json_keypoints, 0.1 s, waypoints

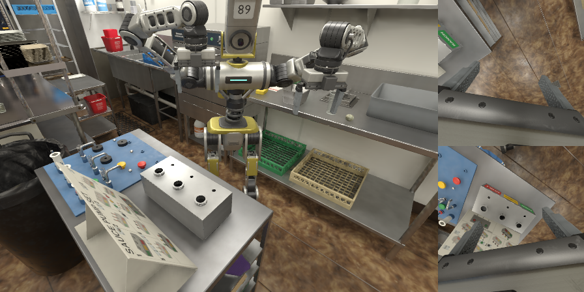R 367 -167 417, 0 0 -100, 0 100 0, 110. L 452 199 372, 0 0 -100, 0 100 0, 110. Base. Camera 1055 -130 646, -83 4 -55, 4 100 0
{"right": {"points": [367.2, -166.9, 537.2, 367.1, -231.9, 417.2, 367.2, -101.9, 417.3]}, "left": {"points": [451.9, 198.7, 492.2, 451.8, 263.6, 372.1, 452.0, 133.6, 372.2]}, "base": [0.0, 0.0, 0.000]}

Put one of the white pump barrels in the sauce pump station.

{"right": {"points": [368.1, -172.2, 543.2, 368.0, -217.2, 423.2, 368.1, -127.2, 423.3]}, "left": {"points": [452.0, 199.4, 492.4, 451.9, 264.3, 372.3, 452.1, 134.3, 372.4]}, "base": [-0.1, 0.0, 0.000]}
